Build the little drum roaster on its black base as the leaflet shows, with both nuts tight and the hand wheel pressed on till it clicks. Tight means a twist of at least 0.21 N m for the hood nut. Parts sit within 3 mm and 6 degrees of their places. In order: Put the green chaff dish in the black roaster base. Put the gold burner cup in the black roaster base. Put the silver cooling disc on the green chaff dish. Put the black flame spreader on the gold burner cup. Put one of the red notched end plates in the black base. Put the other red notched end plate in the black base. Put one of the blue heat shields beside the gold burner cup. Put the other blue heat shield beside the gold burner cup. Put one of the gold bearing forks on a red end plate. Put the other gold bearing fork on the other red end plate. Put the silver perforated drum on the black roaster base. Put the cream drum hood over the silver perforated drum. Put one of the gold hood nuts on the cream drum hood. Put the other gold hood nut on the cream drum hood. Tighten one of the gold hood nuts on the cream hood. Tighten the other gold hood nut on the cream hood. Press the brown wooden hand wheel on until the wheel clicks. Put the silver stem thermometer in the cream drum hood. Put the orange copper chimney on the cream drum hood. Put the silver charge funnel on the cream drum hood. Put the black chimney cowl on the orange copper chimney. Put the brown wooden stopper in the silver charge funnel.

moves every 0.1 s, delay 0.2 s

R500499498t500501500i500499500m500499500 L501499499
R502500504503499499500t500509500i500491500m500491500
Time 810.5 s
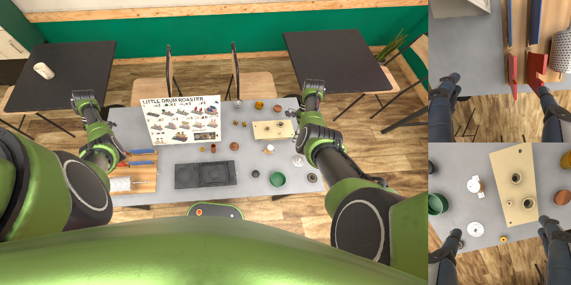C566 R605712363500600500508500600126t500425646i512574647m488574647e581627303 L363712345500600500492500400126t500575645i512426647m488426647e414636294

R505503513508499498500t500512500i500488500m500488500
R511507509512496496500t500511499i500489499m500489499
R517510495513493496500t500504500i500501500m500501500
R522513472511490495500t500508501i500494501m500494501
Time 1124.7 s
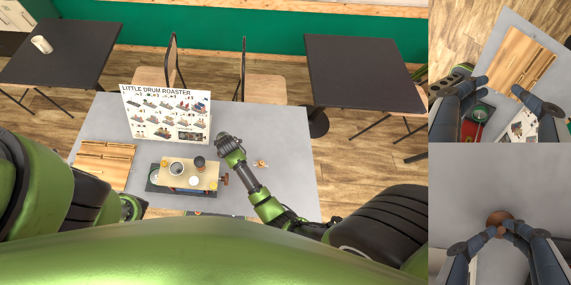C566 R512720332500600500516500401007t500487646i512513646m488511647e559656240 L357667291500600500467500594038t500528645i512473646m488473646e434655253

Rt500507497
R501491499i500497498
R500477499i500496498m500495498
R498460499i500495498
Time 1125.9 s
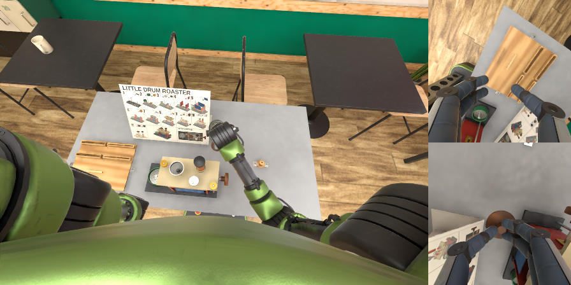C566 R503689330500600501524501403005t500489645i512512646m488510647e556656244 L357667291500600500467500594038t500528645i512473646m488473646e434655253

R444461483500484500500t500506498m500495498
R443464479500483500500t500505498i500495498
R443467474499483500500
R450469465499484500500
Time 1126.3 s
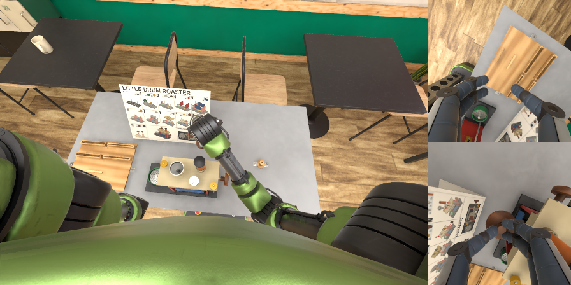C566 R486674325500600501541501409005t500489645i512512646m488510647e547655252 L357667291500600500467500594038t500528645i512473646m488473646e434655253

R462470454499486501500t500505498
R475472444500490501500
R486476438
R493487445t500507497i500494498m500494497
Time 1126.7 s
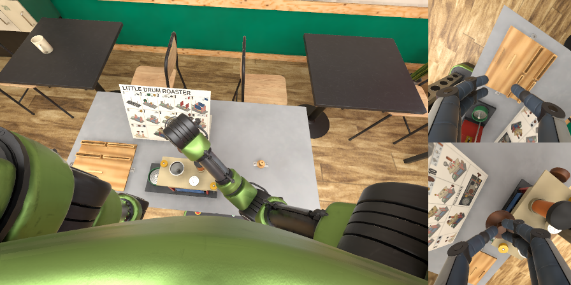C566 R469663315501600500557500418005t500489645i512512646m488510647e538652255 L357668291500600500467500594038t500528645i512473646m488473646e435655253

R497503461
R499511479
R500511491t500504498i500496498m500496498
Rt500504499
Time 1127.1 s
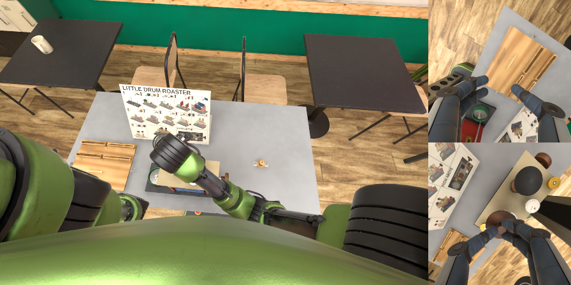C566 R465658297500600501560501420005t500489645i512512646m488510646e538653251 L357667291500600500467500594038t500528645i512473646m488473646e434655253

hold
Ri500496499
hold
hold
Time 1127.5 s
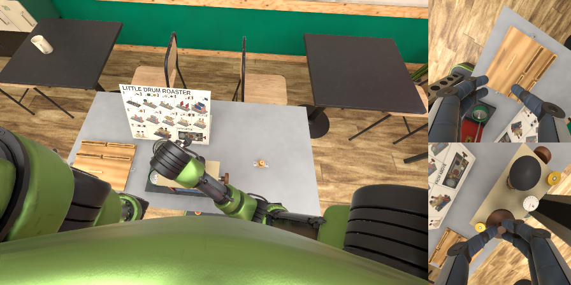C566 R465661295500600500560500420005t500488645i512512646m488510646e540654249 L357667291500600500467500594038t500528645i512473646m488473646e434655253

hold
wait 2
R501501498
R501502498
R501504497
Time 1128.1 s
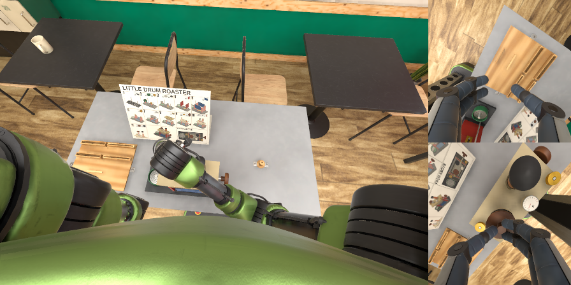C566 R465661295500600500560500420005t500488645i512512646m488510646e540654249 L357667291500600500467500594038t500528645i512473646m488473646e434655253

R501505498
R501506498501499501500
R501506498
R500506499
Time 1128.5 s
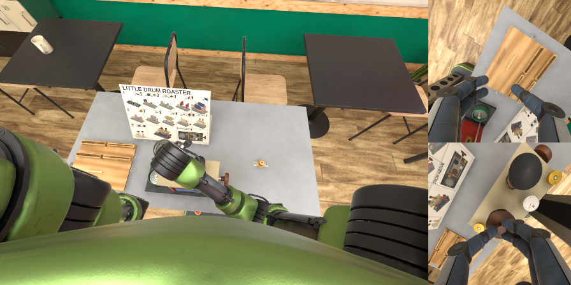C566 R465662295500600500560500420005t500488645i512512646m488510646e541654249 L357667291500600500467500594038t500528645i512473646m488473646e434655253

R500505499500500500500
R501505499
R501504499
hold
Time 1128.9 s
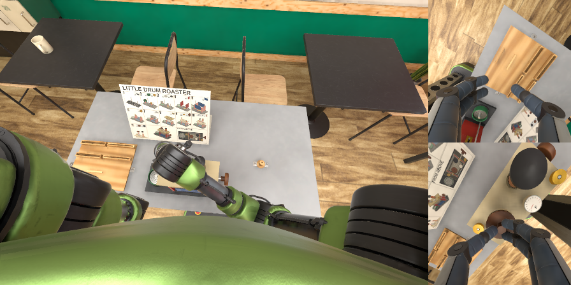C566 R465665295499600501561501421005t500488645i512512646m488510646e542654248 L357667291500600500467500594038t500528645i512473646m488473646e434655253

R501501499
hold
hold
R501500499t500503499i500498499m500498500
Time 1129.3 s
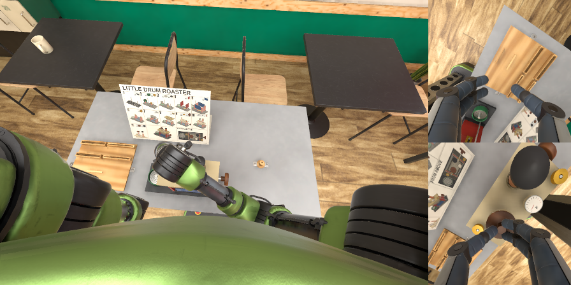C566 R465665295499600501561501421005t500488645i512512646m488510646e543654248 L357667291500600500467500594038t500528645i512473646m488473646e434655253

Rt500501500i500500501m500499500
Rt500498500i500502500m500501500
Rt500497500i500503500m500503500
Rt500496500i500504500m500504500
Rt500493500i500507500m500509500
Ri500505500m500507500
Ri500503500
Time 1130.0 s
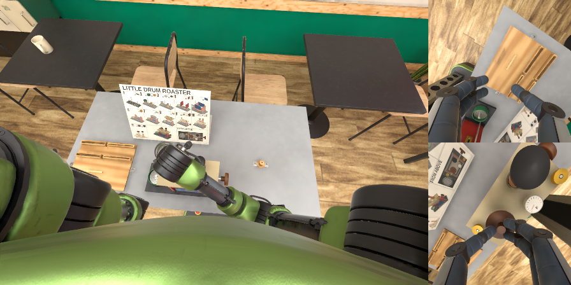C566 R465666295499600501561501421013t500484646i512516647m488514647e543654248 L357667291500600500467500594038t500528645i512473646m488473646e434655253

hold
hold
R501491499
R502476499
R510461501500504500500
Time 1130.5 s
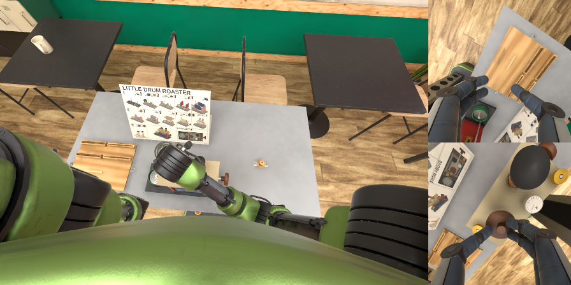C566 R465666295499600501561501421023t500479646i512520647m488520647e543654248 L357667291500600500467500594038t500528645i512473646m488473646e434655253

R525451505500510500500
R545457509500518500500
R562472513500525500500
R573490515500530499500
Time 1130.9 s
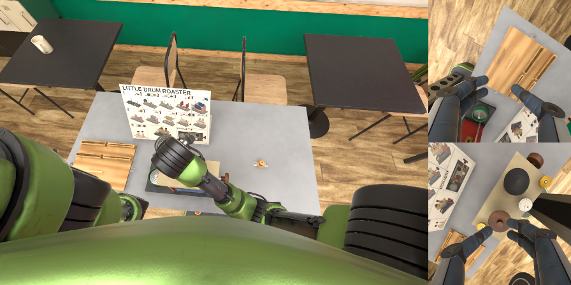C566 R471652296499600501553501415023t500479646i512520647m488520647e539653251 L357668291500600500467500594038t500528645i512473646m488473646e435655253

R578502516500533499500
R580509517499533499500
R580512517499533499500
R580514517500533499500
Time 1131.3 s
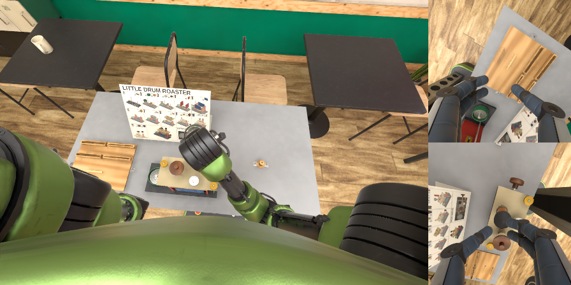C566 R492650302499600501526501403023t500479646i512520647m488520647e545655249 L357667291500600500467500594038t500528645i512473646m488473646e434655253

R580514516500534499500
R580514516500534499500
R580513517500533499500
R580514517500533499500
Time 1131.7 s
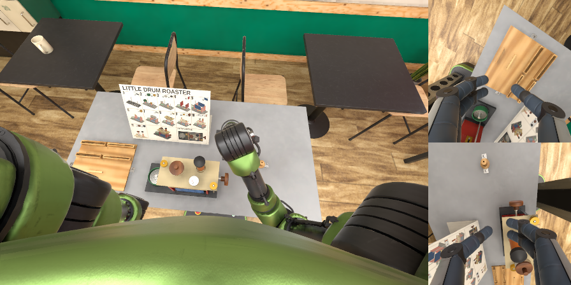C566 R517654308499600500488500401023t500479646i512520647m488520647e556656243 L357667291500600500467500594038t500528645i512473646m488473646e434655253

R580514517500533499500
R580514517500534498500
R580514517501534498500
R579514516501533498500
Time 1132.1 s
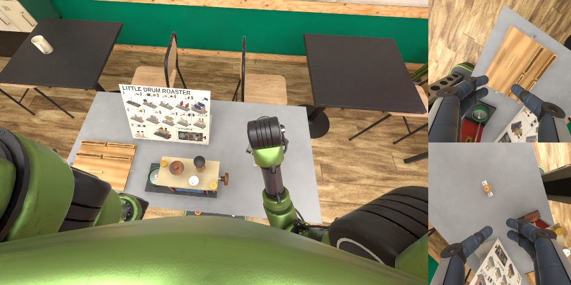C566 R543658315499600499453499412023t500479646i512520647m488520647e560656237 L357667291500600500467500594038t500528645i512473646m488473646e434655253

R578514516500532499500
R569512514500528499500
R555509511500522499500
R538506507500515499500
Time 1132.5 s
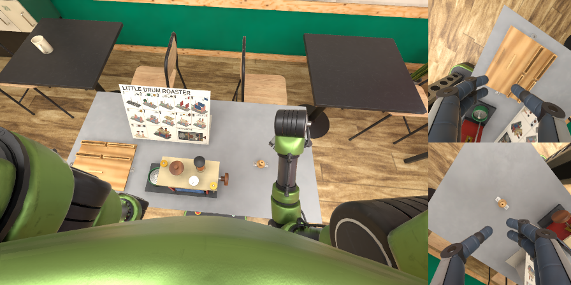C566 R568663321499600500424499435023t500479646i512520647m488520647e559656238 L357667291500600500467500594038t500528645i512473646m488473646e434655253

hold
R509502500501504499500
hold
hold
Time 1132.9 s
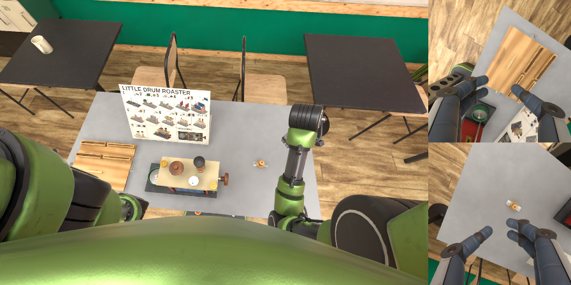C566 R579665323499600499414499448023t500479646i512520647m488520647e559656243 L357667291500600500467500594038t500528645i512473646m488473646e434655253

hold
hold
hold
R501499499
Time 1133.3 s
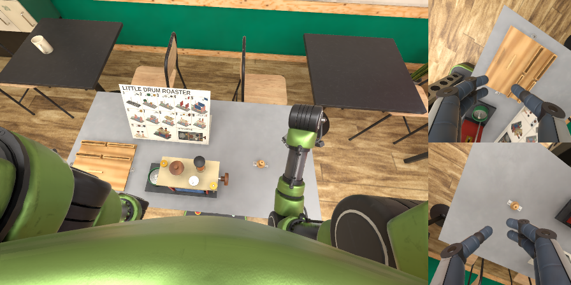C566 R580665324500600500414500449023t500479646i512520647m488520647e559656242 L357667291500600500466500594038t500528645i512473646m488473646e434655253

hold
hold
hold
hold
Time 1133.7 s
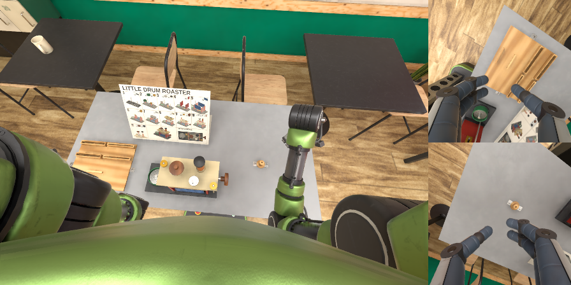C566 R580665324500600500414500449023t500479646i512520647m488520647e559656242 L357667291500600500467500594038t500528645i512473646m488473646e434655253

hold
